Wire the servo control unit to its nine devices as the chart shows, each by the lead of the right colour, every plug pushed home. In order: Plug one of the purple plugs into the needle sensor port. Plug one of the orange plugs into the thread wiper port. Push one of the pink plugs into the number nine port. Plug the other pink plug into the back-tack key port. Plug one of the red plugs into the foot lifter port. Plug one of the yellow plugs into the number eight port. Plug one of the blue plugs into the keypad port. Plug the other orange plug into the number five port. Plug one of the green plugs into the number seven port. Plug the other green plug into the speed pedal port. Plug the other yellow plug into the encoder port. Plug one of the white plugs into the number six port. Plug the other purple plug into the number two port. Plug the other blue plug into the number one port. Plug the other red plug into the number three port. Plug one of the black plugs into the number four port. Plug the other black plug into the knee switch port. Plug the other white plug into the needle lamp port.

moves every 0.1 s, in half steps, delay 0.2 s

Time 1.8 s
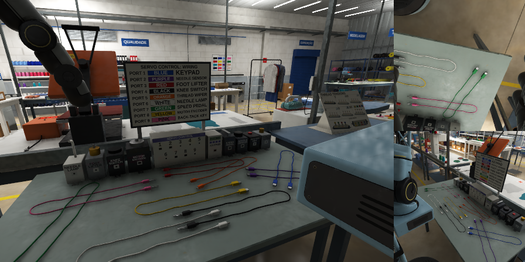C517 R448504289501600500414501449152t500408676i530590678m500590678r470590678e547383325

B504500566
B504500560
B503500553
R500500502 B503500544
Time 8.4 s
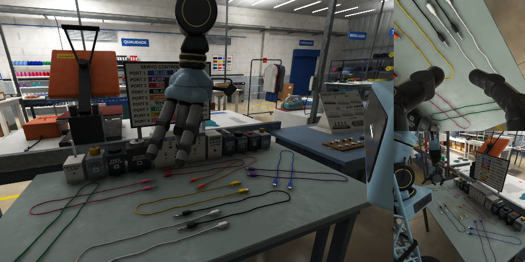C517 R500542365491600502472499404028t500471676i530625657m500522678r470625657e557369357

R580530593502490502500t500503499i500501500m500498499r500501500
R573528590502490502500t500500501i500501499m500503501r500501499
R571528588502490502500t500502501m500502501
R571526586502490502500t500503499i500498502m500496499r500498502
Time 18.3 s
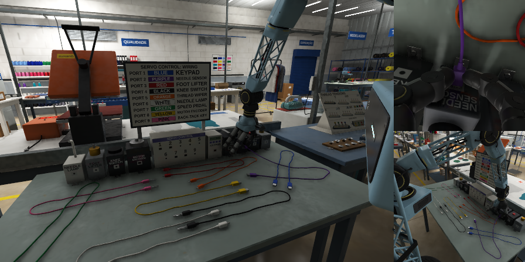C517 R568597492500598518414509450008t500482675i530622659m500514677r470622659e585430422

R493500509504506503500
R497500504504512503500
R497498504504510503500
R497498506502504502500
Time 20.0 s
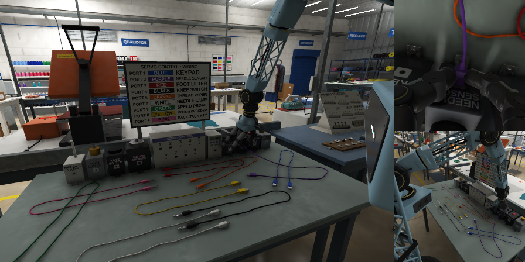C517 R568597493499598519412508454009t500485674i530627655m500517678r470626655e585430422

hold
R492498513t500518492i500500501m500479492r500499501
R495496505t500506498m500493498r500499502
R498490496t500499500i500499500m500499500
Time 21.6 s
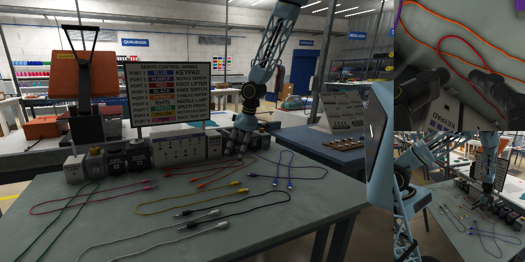C517 R551587460487598513460506409023t500476676i530625656m500522678r470624658e590413413

R401502446496436499500
R398502444496436499500e486530516
R394504440496436499500
R394504438496440499500
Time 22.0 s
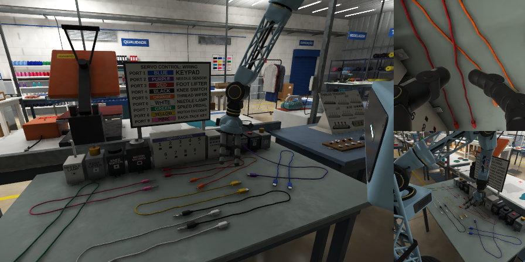C517 R528588447484599502512504401023t500476676i530625656m500522678r470623659e588418416

R398508442498448500500
R409514447498458500500
R428524454498470500500
R445530464500482500500
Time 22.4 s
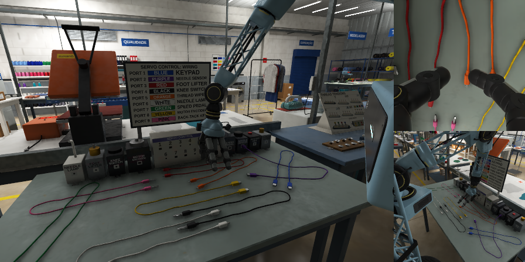C517 R507589434486599494549502413023t500476676i530625656m500522678r470623659e579425419

R465532474500492500500
R480528482
R491516493
R498506498
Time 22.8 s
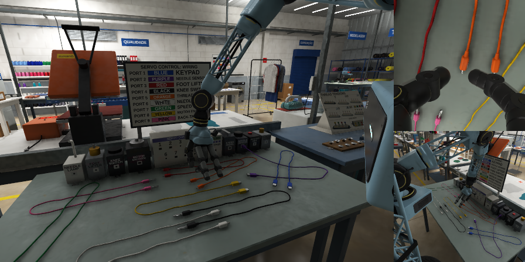C517 R499595429487599492556501417023t500476676i530625656m500522678r470623659e572430420

hold
hold
R505510495500498500500
R509522491498498500500
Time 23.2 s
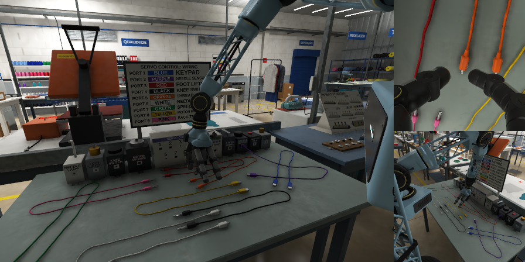C517 R498596428487599492556501417023t500476676i530625656m500522678r470623659e570431420

R509534489
R505536493
R503532496
R502522500500500498500
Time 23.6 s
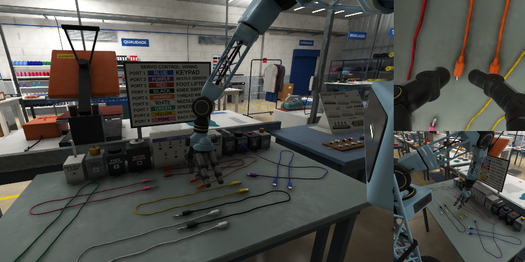C517 R499602427487599491557500418023t500476676i530625656m500522678r470623659e568435421

R502510502
R500504500
hold
hold
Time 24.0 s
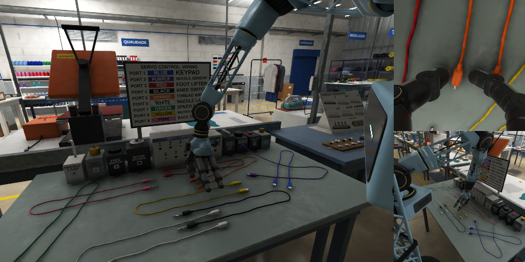C517 R500606427487599491557500418023t500476676i530625656m500522678r470623659e567438422

hold
R500502500
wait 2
Rt500501500m500499500r500502498
Rt500504500m500496500
hold
Rt500504500m500496500
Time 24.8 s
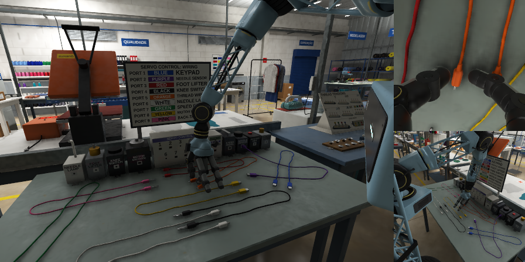C517 R500606427487599491557500418021t500477675i530625656m500521678r470622659e567438422

Rt500504500m500495500
Rt500504500
Rt500504500m500495500
Rt500504500m500495500
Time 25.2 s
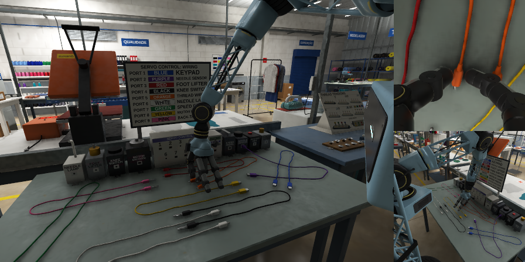C517 R500606427487599491557500418012t500480676i530625656m500516678r470622659e567438422

Rt500504498i500499501m500492497r500502498
Rt500514494i500493506m500477489r500499501
Rt500524488m500464479r500495504
Rt500526487i500493506m500462477r500492506
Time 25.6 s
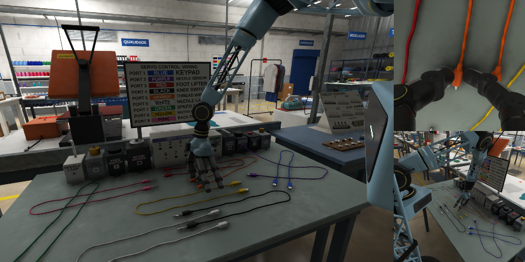C517 R500606427487599491557500418009t500482676i530625657m500514678r470622660e567438422

Rt500527486i500492506r500491507
Ri500492506r500492506
Ri500492506r500492505
Rt500526487i500492505r500495503
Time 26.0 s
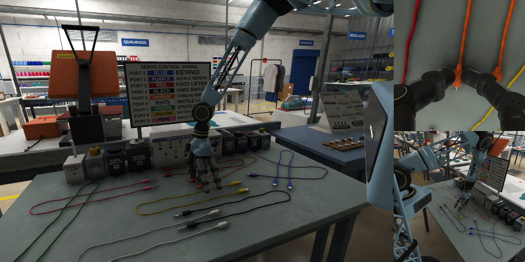C517 R500606427487599491557500418006t500483675i530615665m500512677r470613666e567438422

Ri500492505r500496502
Ri500493504r500494503
Ri500493504
R500498498r500494503
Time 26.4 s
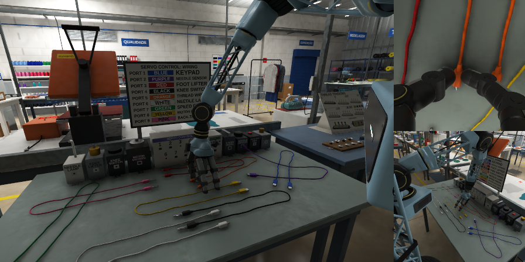C517 R500606426487599491557500418006t500483675i530605671m500512677r470606671e567438422

R500486500i500495502r500494503
R504468501
R517450510500504500500i500497501r500495502
R537440520500510500500i500497501
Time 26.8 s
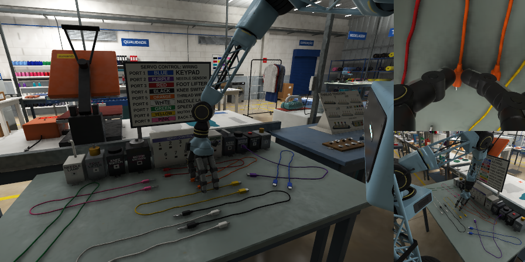C517 R500604426487599491557500418006t500483675i530598675m500512677r470598675e567437422

R563446535498520500500
R584458546498530500500
R599474552498536502500
R603486554500538502500
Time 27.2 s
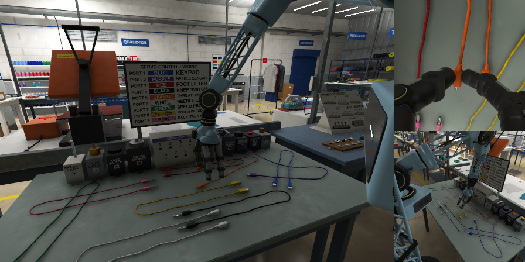C517 R509593432487599492548500412006t500483675i530595676m500512677r470594676e576428420

R604492556500542500500
R604496556500544500500
R604498556500546500500
R604498556500548500500
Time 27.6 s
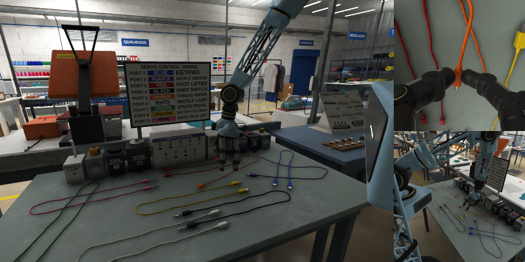C517 R530590443484599497521500402006t500483675i530595676m500512677r470594676e592422418

R602498556500548500500
R602498556500550500500
R604496556500550500500
R602496556502550500500
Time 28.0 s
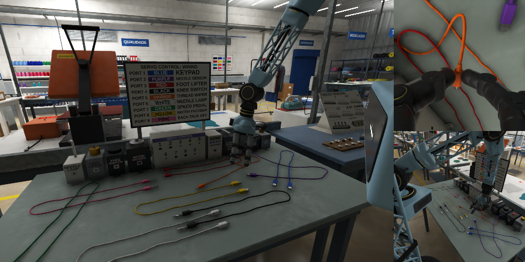C517 R554590456484599503481500402006t500483675i530595676m500512677r470594676e607420416

R604498556502550500500
R602498556500550500500
R602496556500548500500
R602496556502546500500
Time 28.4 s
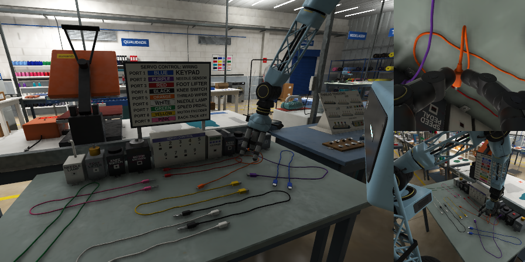C517 R573589467485599508451500413006t500483675i530595676m500512677r470594676e614420415

R600498556502544500500
R598502560500542500500
R591512567500538500500
R578520575502534498500
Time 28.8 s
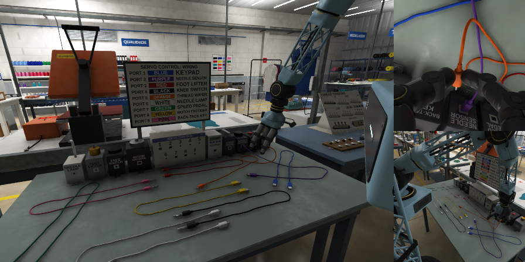C517 R594589479488599513425500434006t500483675i530595676m500512677r470594676e624421414

R552530576502526498500
R525536573502520500500
R505532560
R495520545
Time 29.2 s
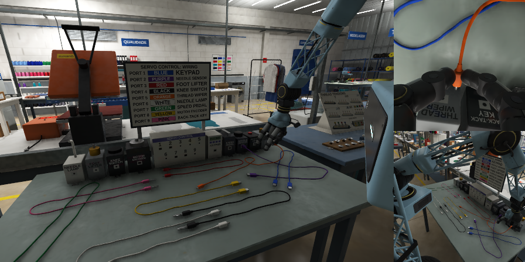C517 R608595496491599515412499453006t500483675i530595676m500512677r470594676e629434418

R493506523502500498500
hold
hold
R500500498
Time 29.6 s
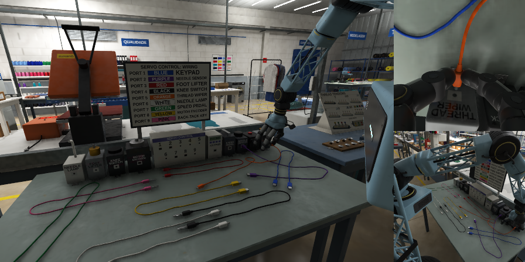C517 R608597502492599515411500455006t500483675i530595676m500512677r470594676e627439420

R500500500i500508496r500508496
Ri500516491r500516491
Ri500516491r500516491
Ri500516490r500516490
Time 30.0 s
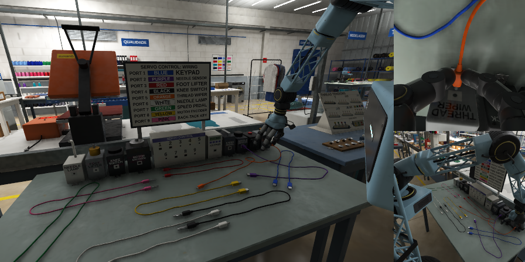C517 R608597502492599515411500455006t500483675i530602672m500512677r470601673e627438420

Ri500514490r500515489
Ri500512490r500513490
Ri500510492r500510492
hold
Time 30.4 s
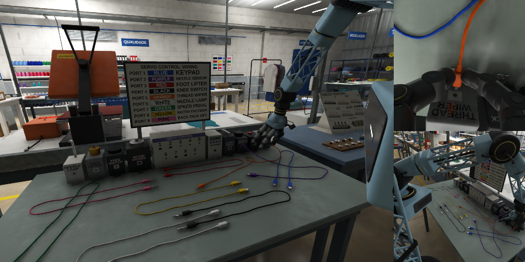C517 R608597502492599515411500455006t500483675i530619662m500512677r470618662e627438420

hold
hold
R498498502
R497498506500502500500
R493498511
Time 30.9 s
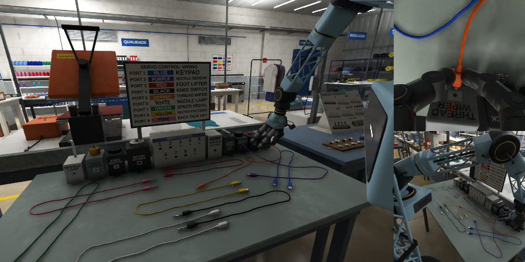C517 R608597502492599515411500455006t500483675i530626656m500512677r470626656e627438420

R494498513500502502500
R494498513
R497498512
R495500511
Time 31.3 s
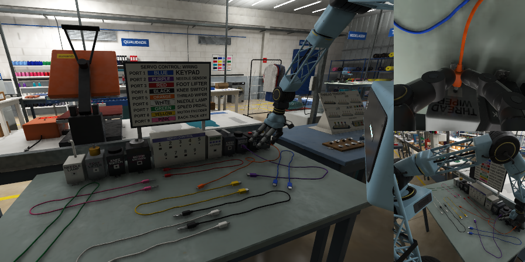C517 R607597504492599515410500456006t500483675i530626656m500512677r470626656e627439421

hold
R497500504500500500500
hold
hold
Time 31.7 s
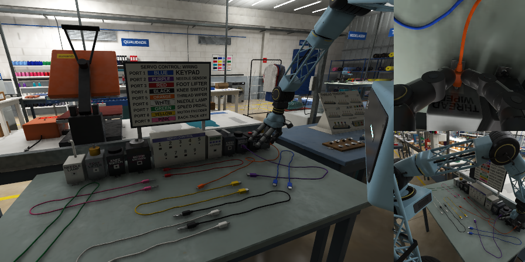C517 R606597505492599515410499456006t500483675i530626656m500512677r470626656e627441421

R497500506
R496500513502496500500
R494500517502492500500
R492498519502490500500
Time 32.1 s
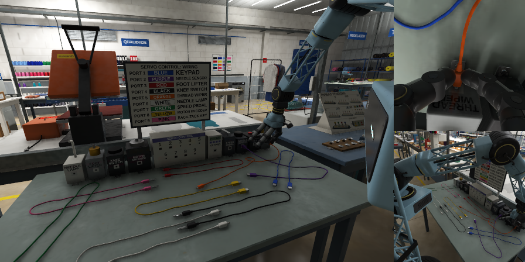C517 R606597506492599515410499456006t500483675i530626656m500512677r470626656e627441421

R492498519
R492500517502496502500
R493500511
hold
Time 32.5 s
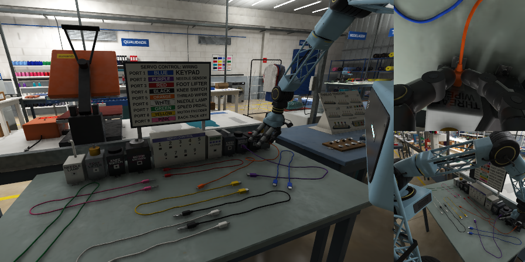C517 R606597507492599514413500451006t500483675i530626656m500512677r470626656e628442421

hold
R496496502t500513495m500480491
R501490492t500501500m500499500
R507476479t500499500m500501500
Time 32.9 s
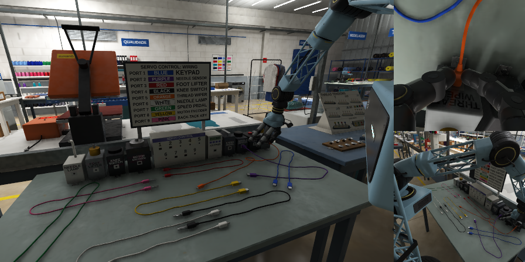C517 R606597507491599514413499451006t500483675i530626656m500512677r470626656e628442421

R513462460500502500500
R522460437500508500500t500499500m500502500
R521468421500514500500t500494500i500499500m500508500r500499501
R485480409500518500500t500493501i500499501m500509501
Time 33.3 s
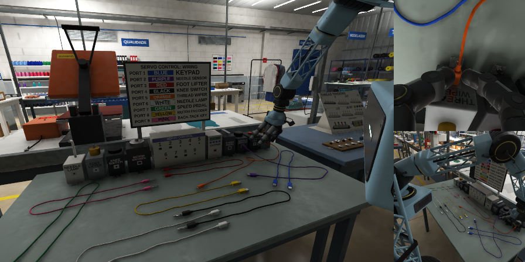C517 R608591501491598515412500452007t500482675i530626656m500513677r470626656e630432417

R442486408498522500500
R410494422498524500500i500503497
R400500442498524500500i500501499m500502500e388464504
R393502449498526500500i500501499e386474504
